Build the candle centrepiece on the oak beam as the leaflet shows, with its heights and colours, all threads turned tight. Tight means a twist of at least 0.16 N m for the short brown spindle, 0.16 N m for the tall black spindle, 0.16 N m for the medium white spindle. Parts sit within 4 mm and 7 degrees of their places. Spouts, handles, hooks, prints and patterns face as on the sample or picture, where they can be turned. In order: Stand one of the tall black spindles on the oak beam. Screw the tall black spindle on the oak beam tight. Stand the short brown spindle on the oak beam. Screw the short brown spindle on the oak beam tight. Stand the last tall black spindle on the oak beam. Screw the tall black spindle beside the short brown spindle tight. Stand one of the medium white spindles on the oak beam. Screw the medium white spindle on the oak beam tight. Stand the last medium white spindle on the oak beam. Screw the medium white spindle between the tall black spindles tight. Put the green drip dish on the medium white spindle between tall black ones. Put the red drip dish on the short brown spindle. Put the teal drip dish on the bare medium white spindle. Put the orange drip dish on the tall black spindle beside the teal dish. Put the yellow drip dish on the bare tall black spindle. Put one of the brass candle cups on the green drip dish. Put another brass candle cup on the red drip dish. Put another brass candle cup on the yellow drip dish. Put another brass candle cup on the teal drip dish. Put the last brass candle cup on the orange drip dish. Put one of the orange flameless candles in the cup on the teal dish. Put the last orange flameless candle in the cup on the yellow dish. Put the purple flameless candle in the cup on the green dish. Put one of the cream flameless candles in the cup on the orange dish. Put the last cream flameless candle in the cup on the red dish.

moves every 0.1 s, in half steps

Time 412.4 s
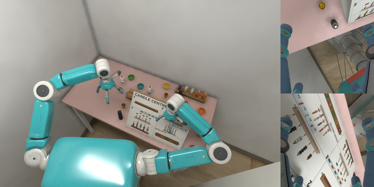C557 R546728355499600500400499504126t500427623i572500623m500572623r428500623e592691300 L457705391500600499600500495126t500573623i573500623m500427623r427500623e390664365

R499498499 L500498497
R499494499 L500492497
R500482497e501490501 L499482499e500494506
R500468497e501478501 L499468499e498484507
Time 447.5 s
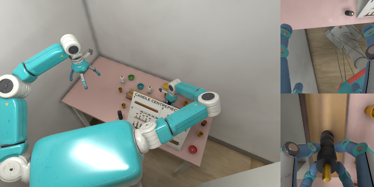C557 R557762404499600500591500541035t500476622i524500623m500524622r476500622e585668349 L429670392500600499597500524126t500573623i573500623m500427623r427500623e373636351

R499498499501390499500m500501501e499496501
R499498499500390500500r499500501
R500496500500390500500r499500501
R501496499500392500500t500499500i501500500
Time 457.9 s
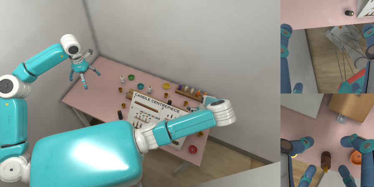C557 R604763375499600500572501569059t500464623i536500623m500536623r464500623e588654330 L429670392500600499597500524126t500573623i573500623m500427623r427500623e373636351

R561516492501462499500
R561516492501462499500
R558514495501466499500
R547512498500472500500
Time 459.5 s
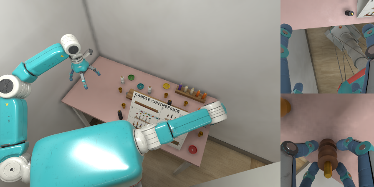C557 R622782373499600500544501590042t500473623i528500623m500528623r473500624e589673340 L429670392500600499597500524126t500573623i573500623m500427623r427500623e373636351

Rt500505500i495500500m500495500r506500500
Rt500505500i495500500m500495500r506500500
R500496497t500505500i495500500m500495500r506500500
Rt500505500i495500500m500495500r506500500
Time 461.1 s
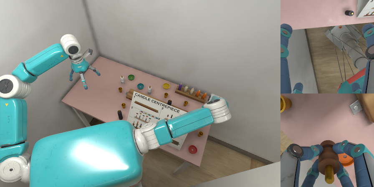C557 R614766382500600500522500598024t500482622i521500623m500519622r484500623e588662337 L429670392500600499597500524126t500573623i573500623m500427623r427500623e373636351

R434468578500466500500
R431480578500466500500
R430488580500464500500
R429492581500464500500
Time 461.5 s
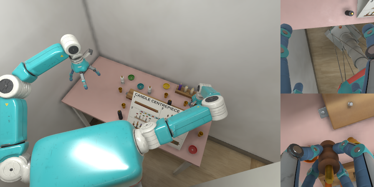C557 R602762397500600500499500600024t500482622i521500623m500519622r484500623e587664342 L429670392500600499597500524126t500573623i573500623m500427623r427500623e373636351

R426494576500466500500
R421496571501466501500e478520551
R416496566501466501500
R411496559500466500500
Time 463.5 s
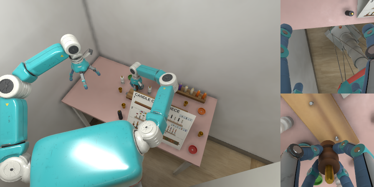C557 R493761438500600500403500524024t500482622i521500623m500519622r484500623e541681389 L429670392500600499597500524126t500573623i573500623m500427623r427500623e373636351

R462498499500488500500m502473484
Rm502473484
Rm502473484
Rm502473484
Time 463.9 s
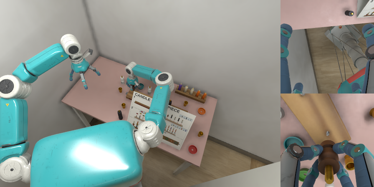C557 R488761438500600500402500519024t500482622i520500623m500519622r483500623e537682390 L429670392500600499597500524126t500573623i573500623m500427623r427500623e373637351

R500500497m502474484
R504518493m502474484
R507538487m502473484
R507544490m502473484
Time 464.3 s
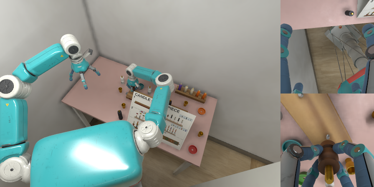C557 R489766437500600500402500519024t500482622i520500623m500519622r483500623e538685390 L429670392500600499597500524126t500573623i573500623m500427623r427500623e373637351

R503540494m502474484
R500530497m502474484
R501522499m502474484
R500518500m502474484r527499483
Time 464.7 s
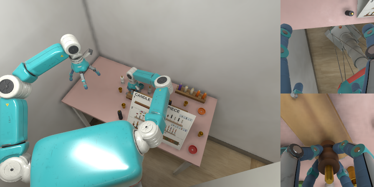C557 R490773436500600500402500519024t500482622i520500623m500519622r483500623e537689389 L429670392500600499597500524126t500573623i573500623m500427623r427500623e373637351

R501518499i471499482m502474484r527499483
Ri471499482m502474484r527499483
R501500499i471499482m502474484
R501498499i471499482m502473484r527499483
Rm502473484r527499483
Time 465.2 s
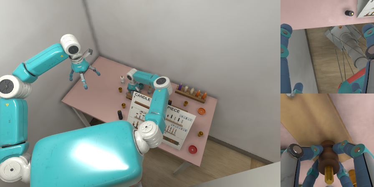C557 R489776436500600500402500519024t500482622i520500622m500519622r483500623e536691389 L429670392500600499597500524126t500573623i573500623m500427623r427500623e373637351

R501498499501504499500m502473484r527499483
R501498499501526499500m502473484r527499483
R503498497500554500500m502473484r527499483e500496500
R503498497500580500500m503474484r527499483
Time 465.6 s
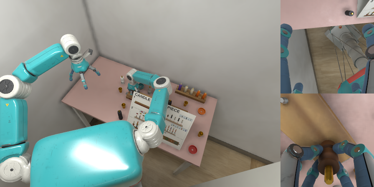C557 R489776436500600500408500538024t500482622i520500622m500519622r483500623e536690389 L429670392500600499597500524126t500573623i573500623m500427623r427500623e373636351

R501498496500596500500i471499482m503473484r527499483
R501498496500602500500m503473484r527499483
R501498496500606500500m503473484r527499483e499496501
R500498494500606500500m503473484r527499483
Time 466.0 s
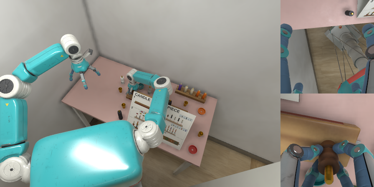C557 R490776436500600500458500591024t500482622i520500622m500519622r483500623e536690389 L429670392500600499597500524126t500573623i573500623m500427623r427500623e373636351

R499498496500606500500i471499482m503473484r527499483
R499498496500604500500i471499482m503473484r527499483
R499498496500606500500i471499482m503473484r527499483e499500501
R496498496500604500500i471499482m503473484r527499483
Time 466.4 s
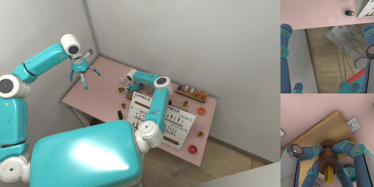C557 R490776436500600500535500594024t500482622i520500622m500519622r483500623e536690389 L429670392500600499597500524126t500573623i573500623m500427623r427500623e373636351

R496498496499604499500i471499482m503473484r527499483
R497498497500604500500i471499482m503473484r527499483e496500501
R496498499500606500500i471499483m503473484r527499484
R496498499500604500500i472499483m503473484r527499484
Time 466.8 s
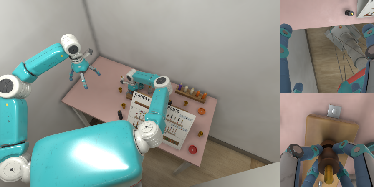C557 R489776436501600500591499542024t500482622i520500622m500519622r483500623e536690389 L429670392500600499597500524126t500573623i573500623m500427623r427500623e373636351

R496498499500606500500i472499482m503473484r527499483
R494498500500604500500t501518490i472499483m503473484r527499483e497498500
R496498501500596500500t501518490i472499483m503473484r527499483
R497498500500562500500t501518490i472499483m503473484r527499483
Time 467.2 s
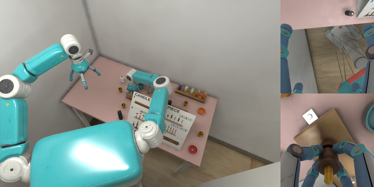C557 R489776436501600500595499468024t500482622i520500622m500519622r483500623e535690390 L429670392500600499597500524126t500573623i573500623m500427623r427500623e373637351

Rt501518490i472499483m503473484r527499483
Rt501518490i472499483m503473484r527499483
Rt501518490i472499483m503473484r527499483
Rt500514493i478499488m502479489r521499488
Rt500505498i492500497m501492497r508500497
R500496500500496500500t500499500i501500500m500501500r499500500
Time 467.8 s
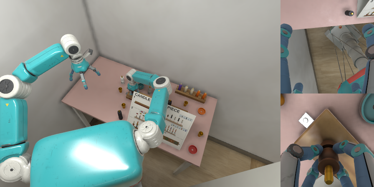C557 R489776436501600500591499459024t500482622i521500622m500519623r483500623e535690390 L429670392500600499597500524126t500573623i573500623m500427623r427500623e373636351

R500494500500486500500t500498500i502500500m500502500r498500500
R501492501501472501500t500497500i503500500m500503500r497500500
R503492500501440501500t500496500i503500500m500503500r496500500
R503492500500408500500t500497500i502500500e500494500
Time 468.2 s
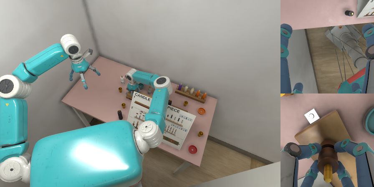C557 R489775436500600500600500491033t500478623i524500623m500523623r479500624e536690389 L429670392500600499597500524126t500573623i573500623m500427623r427500623e373636351

R501494499500394500500i501500500e494494503
R500496500500392500500t500498500m500501500r496500500
R501498499500392500500m500501500
R500498497500392500500i501500500m500501500
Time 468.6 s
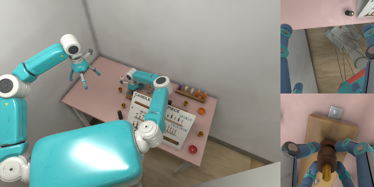C557 R489775436501600500575500566036t500475623i525500623m500525623r475500624e535690389 L429670392500600499597500524126t500573623i573500623m500427623r427500623e373636351

R500496497501392501500t500499500m500501500e501498501
R500496497500392503500
R501496499500392500500
R501498499500392500500
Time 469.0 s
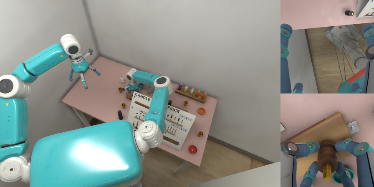C557 R489775436500600500504500600037t500475623i526500623m500525623r474500624e536690389 L429670392500600499597500524126t500573623i573500623m500427623r427500623e373636351

R501498499500390500500e494498503
R501496499500392500500
R499496499501392501500
R500498497500390500500
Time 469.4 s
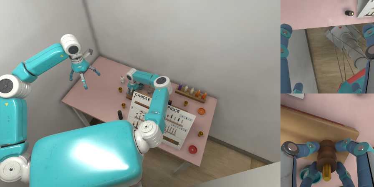C557 R489775436500600500431500572037t500475623i526500623m500525623r474500624e536690389 L429670392500600499597500524126t500573623i573500623m500427623r427500623e373636351

R501496499500390500500e499498501
R499496499500392500500
R499496499501392501500
R500498497501392501500
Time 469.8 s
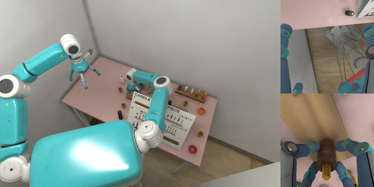C557 R489775436500600500400500499037t500475623i526500623m500525623r474500624e536690389 L429670392500600499597500524126t500573623i573500623m500427623r427500623e373636351

R503498497500392500500e499496501
R501496499500392500500
R500496500500392500500
R501498499500392500500
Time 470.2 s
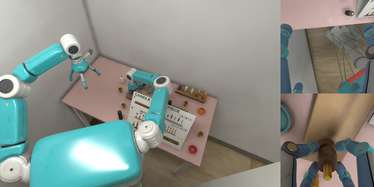C557 R489775436500600500431500427037t500475623i526500623m500525623r474500624e536690389 L429670392500600499597500524126t500573623i573500623m500427623r427500623e373636351

R500498497501392501500e499498501
R500496497501392501500
R500496500500392500500
R501498499500390500500
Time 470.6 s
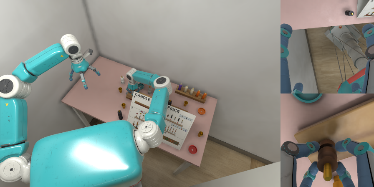C557 R489775436500600500505500400037t500475623i526500623m500525623r474500624e536690389 L429670392500600499597500524126t500573623i573500623m500427623r427500623e373636351

R500498497501392501500e499498501
R500496497501400501500
R499496499500436500500
R501498499
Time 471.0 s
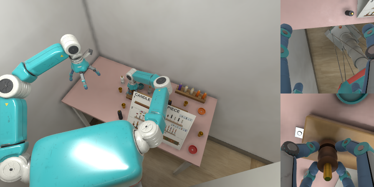C557 R489775436500600500560499420037t500475623i526500623m500525623r474500624e536690389 L429670392500600499597500524126t500573623i573500623m500427623r427500623e373636351

R501496499500496500500
R501496499
hold
Rt500503500i497500500m500496500r506500499
R500498497500502500500t500504500i496500500m500495500
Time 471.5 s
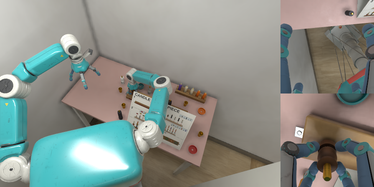C557 R489775436500600500560500420036t500475623i525500623m500525623r475500624e536690389 L429670392500600499597500524126t500573623i573500623m500427623r427500623e373636351

R500498497500504500500m500495500r506500499
R500498497500512500500t500504500i496500500m500495500r505500500
R500496500500528500500t500504500i496500500m500495500r505500500
R500496500500560500500t500504500i496500500m500495500r499500500
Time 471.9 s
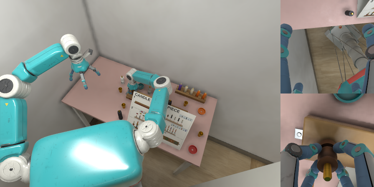C557 R489775436500600500551499414028t500480623i521500623m500520624r480500624e536690389 L429670392500600499597500524126t500573623i573500623m500427623r427500623e373636351

R501498499500590500500t500503499i495500498m500494497r506500497
R501498499500606500500t500510495i485500493m500482491r517500491e497496503
R500498497500610500500t500514493i480500489m500478487r523500488
R500496497501610499500i481500490r521500489
